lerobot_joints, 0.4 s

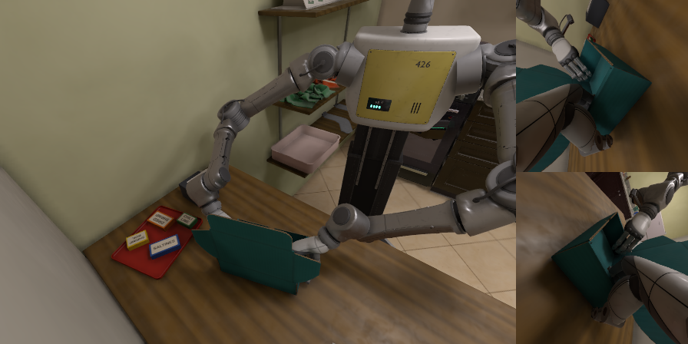R joints 17 59 -27 94 94 -50 -94, 610 -401 892, 50 1 -86, -3 100 0, 35, tips 14 25 134, 25 77 135, 7 76 135, -11 76 132. L joints 74 16 -111 86 6 -32 52, 598 -162 890, 50 5 -86, -9 100 0, 34, tips 15 -26 134, 25 -76 135, 7 -76 135, -11 -77 131. Torso joints 858. Base. Camera 964 -83 1599, -69 -35 -63, -40 91 -7
{"right_j1.pos": 17.0, "right_j2.pos": 59.5, "right_j3.pos": -26.8, "right_j4.pos": 94.5, "right_j5.pos": 94.2, "right_j6.pos": -49.8, "right_j7.pos": -93.9, "right_grip.pos": 34, "right_thumb_x.pos": 14.3, "right_thumb_y.pos": 25.0, "right_thumb_z.pos": 134.2, "right_index_x.pos": 24.8, "right_index_y.pos": 76.7, "right_index_z.pos": 135.1, "right_middle_x.pos": 7.0, "right_middle_y.pos": 76.5, "right_middle_z.pos": 135.2, "right_ring_x.pos": -11.0, "right_ring_y.pos": 76.0, "right_ring_z.pos": 131.7, "left_j1.pos": 74.3, "left_j2.pos": 16.0, "left_j3.pos": -111.2, "left_j4.pos": 85.8, "left_j5.pos": 6.5, "left_j6.pos": -32.1, "left_j7.pos": 51.7, "left_grip.pos": 33, "left_thumb_x.pos": 14.6, "left_thumb_y.pos": -25.9, "left_thumb_z.pos": 133.7, "left_index_x.pos": 24.9, "left_index_y.pos": -76.0, "left_index_z.pos": 134.8, "left_middle_x.pos": 6.5, "left_middle_y.pos": -76.2, "left_middle_z.pos": 134.8, "left_ring_x.pos": -11.0, "left_ring_y.pos": -76.7, "left_ring_z.pos": 131.1, "t1.pos": 857.7, "forward.pos": 0.0, "left.pos": 0.0, "turn_left.pos": 0.0}

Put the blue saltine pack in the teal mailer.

{"right_j1.pos": 13.6, "right_j2.pos": 61.3, "right_j3.pos": -24.5, "right_j4.pos": 99.3, "right_j5.pos": 93.4, "right_j6.pos": -46.4, "right_j7.pos": -93.4, "right_grip.pos": 55, "right_thumb_x.pos": 12.9, "right_thumb_y.pos": 15.0, "right_thumb_z.pos": 134.2, "right_index_x.pos": 24.8, "right_index_y.pos": 87.2, "right_index_z.pos": 135.1, "right_middle_x.pos": 7.0, "right_middle_y.pos": 86.5, "right_middle_z.pos": 135.2, "right_ring_x.pos": -11.0, "right_ring_y.pos": 87.1, "right_ring_z.pos": 131.7, "left_j1.pos": 74.7, "left_j2.pos": 16.9, "left_j3.pos": -110.6, "left_j4.pos": 90.0, "left_j5.pos": 3.7, "left_j6.pos": -37.7, "left_j7.pos": 52.0, "left_grip.pos": 55, "left_thumb_x.pos": 12.2, "left_thumb_y.pos": -14.0, "left_thumb_z.pos": 133.7, "left_index_x.pos": 24.9, "left_index_y.pos": -88.0, "left_index_z.pos": 134.8, "left_middle_x.pos": 6.5, "left_middle_y.pos": -88.0, "left_middle_z.pos": 134.8, "left_ring_x.pos": -11.0, "left_ring_y.pos": -88.6, "left_ring_z.pos": 131.1, "t1.pos": 857.8, "forward.pos": 0.1, "left.pos": 0.0, "turn_left.pos": 0.0}
